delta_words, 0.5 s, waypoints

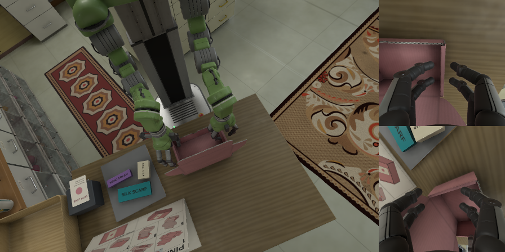R -174 768 191, 13 94 -32, 13 30 94, 76, tips 18 -46 146, 18 45 147, -18 46 146, -18 -46 147. L 38 803 287, 3 100 -8, 94 0 35, 31, tips 18 24 146, 18 -23 146, -18 -23 146, -18 24 146. Base. Camera 1771, -12 92 37, 99 13 0

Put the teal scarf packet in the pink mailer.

R down 1 near 1 tipaway 0 open 1t500500500i500500500m500501500r500499500 L left 1 up 3 near 1 ccw 1 open 2t500500500i500499500m500499500r500501501 B500500500
